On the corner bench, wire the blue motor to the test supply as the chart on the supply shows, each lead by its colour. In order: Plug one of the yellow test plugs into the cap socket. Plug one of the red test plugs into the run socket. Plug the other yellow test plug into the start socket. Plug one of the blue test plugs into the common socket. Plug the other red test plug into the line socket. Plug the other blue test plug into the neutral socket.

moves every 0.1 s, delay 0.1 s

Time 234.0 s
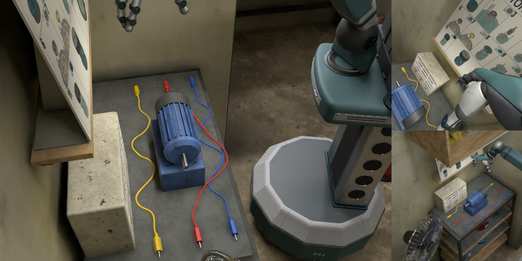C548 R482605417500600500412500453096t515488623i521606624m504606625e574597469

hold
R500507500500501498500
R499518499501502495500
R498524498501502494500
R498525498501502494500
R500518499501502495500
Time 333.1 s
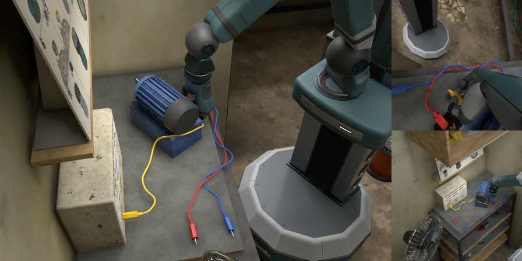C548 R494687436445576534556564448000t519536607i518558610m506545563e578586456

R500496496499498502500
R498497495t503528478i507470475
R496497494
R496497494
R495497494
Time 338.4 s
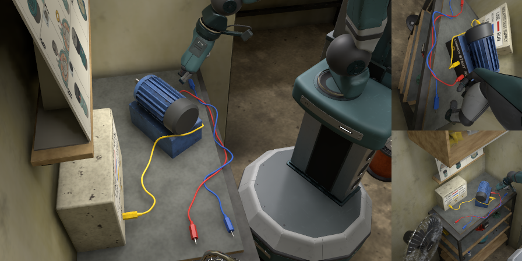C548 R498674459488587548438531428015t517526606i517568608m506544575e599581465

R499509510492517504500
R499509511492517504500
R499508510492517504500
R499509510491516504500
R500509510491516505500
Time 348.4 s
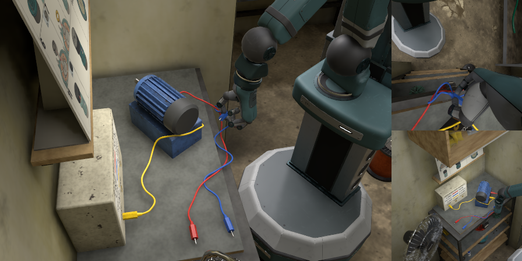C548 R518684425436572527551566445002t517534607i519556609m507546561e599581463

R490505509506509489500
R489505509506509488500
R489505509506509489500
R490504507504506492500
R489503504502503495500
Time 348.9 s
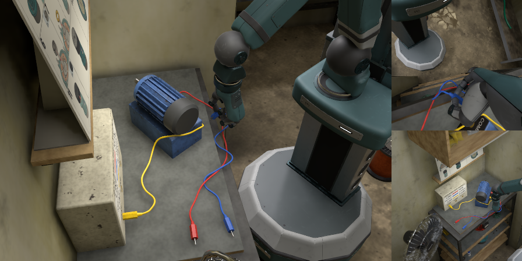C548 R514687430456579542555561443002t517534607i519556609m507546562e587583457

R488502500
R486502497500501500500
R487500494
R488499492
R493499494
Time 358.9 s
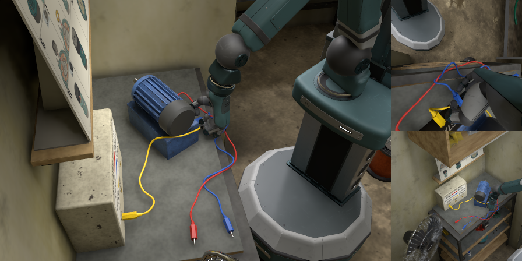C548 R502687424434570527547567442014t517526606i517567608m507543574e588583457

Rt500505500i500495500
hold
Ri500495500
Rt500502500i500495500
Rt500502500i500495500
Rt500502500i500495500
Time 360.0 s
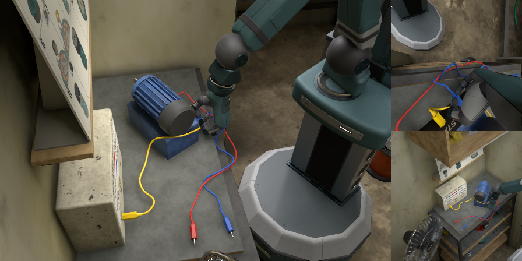C548 R502687424434570527547567442003t518532606i519558608m507543573e588583457

Rt500503499i500497499m500500497
Rm500500497
Ri500496499m500500497
Rm500500497
Rt501509496i502490495m500501498
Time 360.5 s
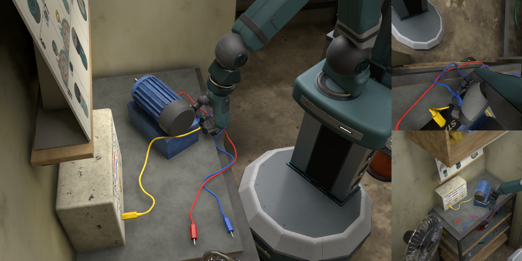C548 R502687424434570527547567442002t518534606i518558608m507543569e588583457

Rt502518490i504482488
Rt504525483i506476481m500501498
Rm500501498
Rt504527482i506475481m500500497
Rm500500498
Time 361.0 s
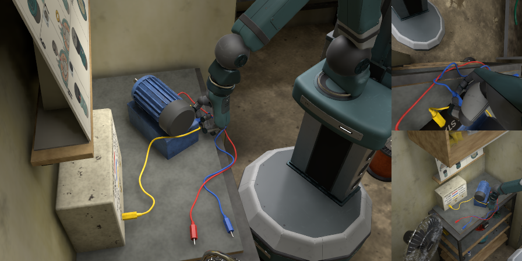C548 R502687424434570527547567443001t518534606i519557608m507545565e587583457

Ri506475480
R500499500500499501500
R502499501499498503500
R504499503499498504500
R506499504499499503500
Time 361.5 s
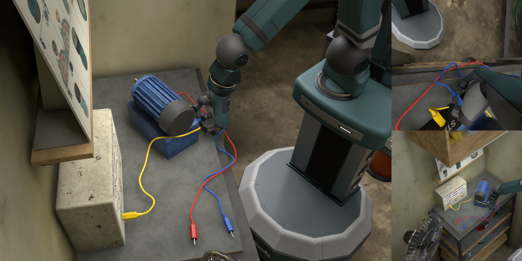C548 R502687424432568526546568443001t518535606i519557609m507545563e588583458

R506499504
R506499504
R504499503
hold
hold
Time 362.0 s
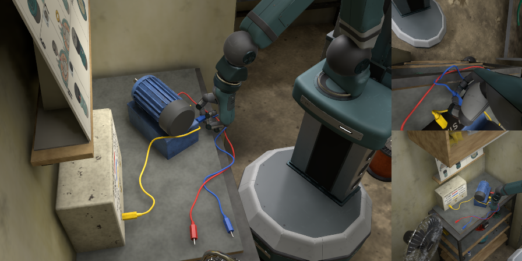C548 R504686426430567525545569443000t518536606i519557609m507545563e592582460

hold
R501500500
hold
R500500500501500499500
R498498501502501496500
R497496503503502493500
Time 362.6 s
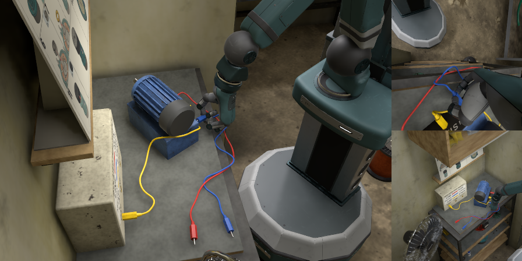C548 R504686426431568525546568443000t519536606i518557609m507545563e591582459

R496494504505503489500
R495495505507501487500i506475478m500501499
R493498505508498486500
R494501504507495486500
R496505503506494487500
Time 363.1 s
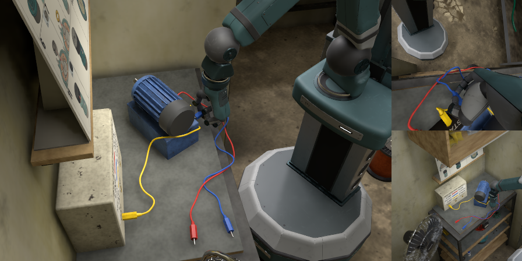C548 R503685428444576533558564449000t519536606i519557609m507545563e584584456

R497508501505496489500
R499509500504498491500
R500508498503498493500
R503505496501495496500
R506503496500494500500
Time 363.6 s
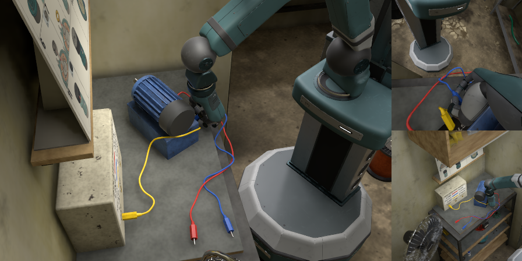C548 R502689429458583536573555460001t519536606i519557608m507545563e573589451

R511500500498498504500t502525483
R515498503497502507500
R520496501496506509500
R524494498495508509500
R527492495495509509500
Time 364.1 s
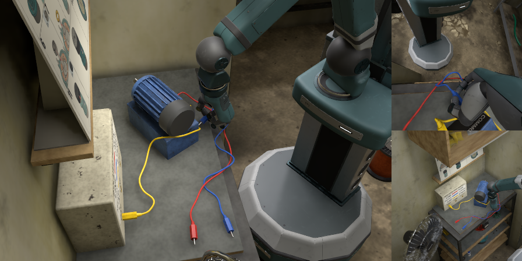C548 R508688428451580533568559457001t519536606i519557608m507545563e581585454

R526492495495509508500
R522494496495508506500
R515496497497505504500
hold
R502500499500501500500
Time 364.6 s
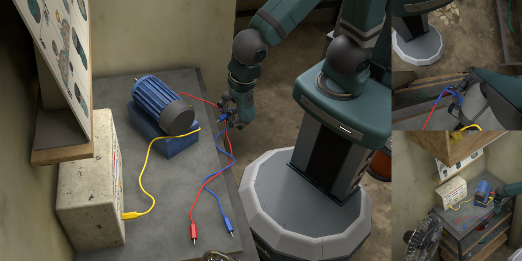C548 R519685426445576534553563444000t518536606i519557608m507545563e596581461

hold
hold
hold
hold
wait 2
R496501501502501497500
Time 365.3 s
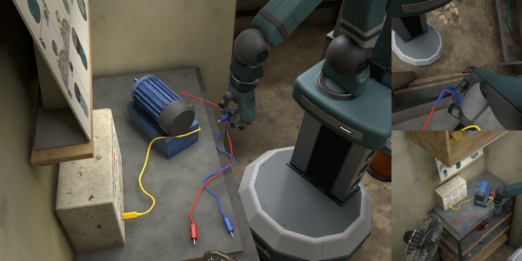C548 R520685426445577534553563443000t518536606i519557608m507545563e596581461

R490503503504502493500
R484506505506504490500
R481508506507504488500
R482507505506503489500
R485505503505502491500
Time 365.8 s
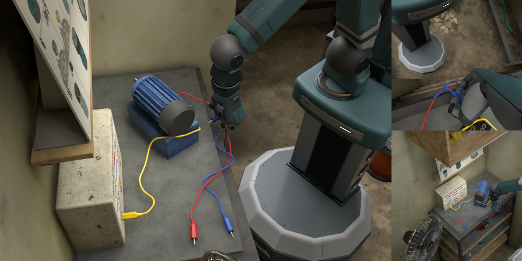C548 R513688429461581544561559446000t518536606i519557608m507545563e582585454

R487502501502499495500i506474477
R487501498501496498500
R487501496500495499500
R489500495499495500500
R491498494498497503500
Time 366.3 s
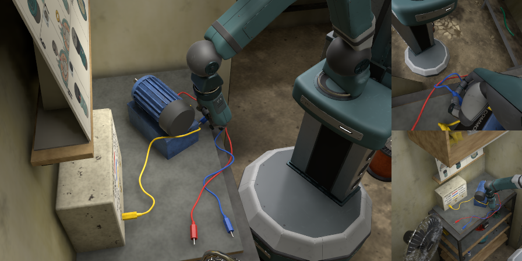C548 R507689428463582544566556450000t518536606i519557608m507545563e575588451

R495496494498500505500
R499492494497505506500
R503489495497507507500
R505486496495505510500
R504486497494502512500
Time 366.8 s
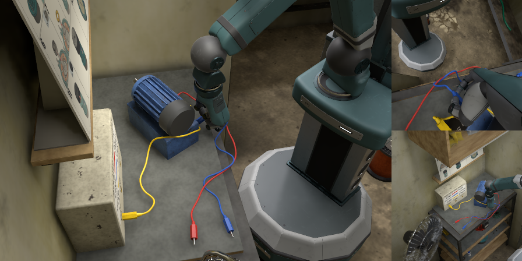C548 R506685425457580542558560445000t518536606i519557608m507545563e578586452

R503486497493501512500
R502486497494500511500
R499487497495500510500
R497488499496500508500
R494492503497500506500
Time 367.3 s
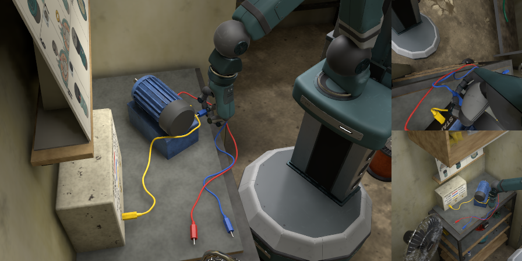C548 R505678424442574534544564437001t518536606i519557609m507545563e592582459

R493497506499500504500
R497503507500500500500
R502510506502500496500t503524484
R504515504504500493500
R503518501504500492500
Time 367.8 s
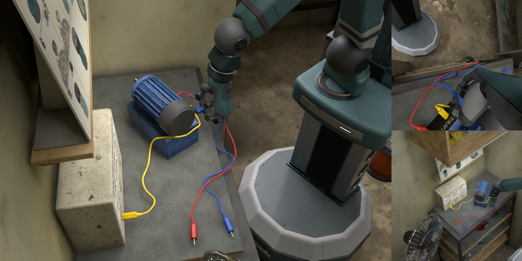C548 R504679427442574535544564438001t518536606i519557609m507545563e591582459

R501518499504500492500
R500516499504500493500
R499510499
R500504500501500498500
hold
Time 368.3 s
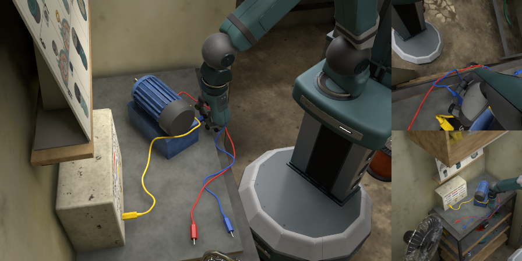C548 R505687427451578539552562441001t518536606i519557609m507545563e582585455

hold
R499500499499499503500
R498500498498499505500
R498500498498499505500
R497500497498499504500
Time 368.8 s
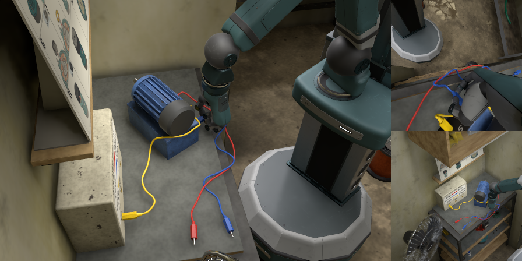C548 R504687426447576537550563441001t518536606i519557609m507545563e584584455

R497500497
R496500496
R496500496
R496500497
hold
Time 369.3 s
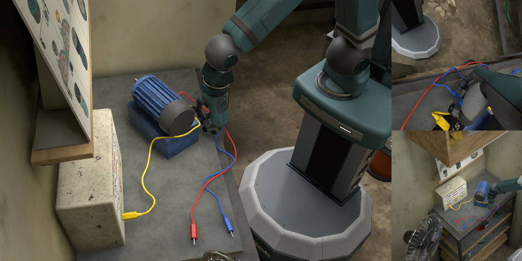C548 R503687425445575536549564440001t518536606i519557608m507545563e583584455

hold
hold
R498499499
R498499499501500499500
R497499498t503524485i506474476
R496499497
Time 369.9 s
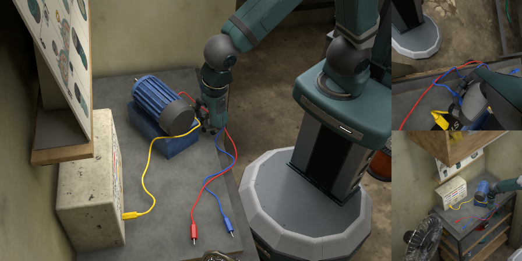C548 R502687424446576536549564441001t518536606i519557608m507545563e582585455

R496499497
R495499496
R494499496
R493499495
hold
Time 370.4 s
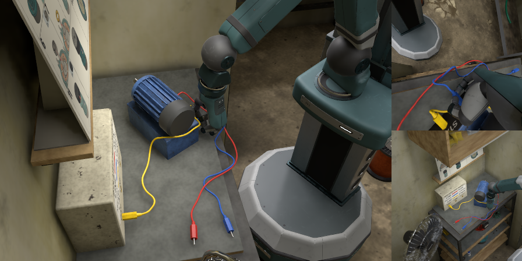C548 R501687423446576536550564441001t519535606i519557608m507545563e581585454

hold
hold
hold
R499499500499500501500
R501500501499499502500
hold
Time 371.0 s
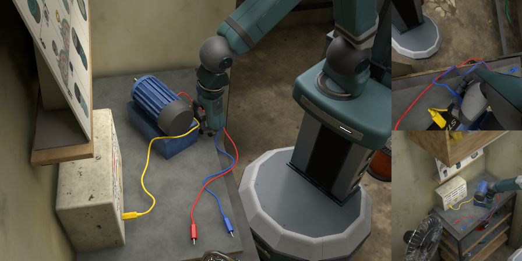C548 R500687423445576536549564441001t519535606i519557608m507545563e581585454

R499500500
R492499494
R485499488
R485498488t503525482i506475479
R487498490
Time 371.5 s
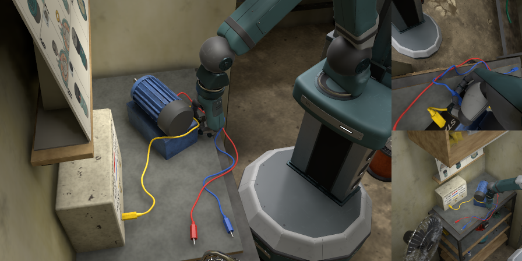C548 R500687422445576535549564441001t521535605i519557608m507545563e580586453

hold
hold
R495499497
R498499499
R500499501
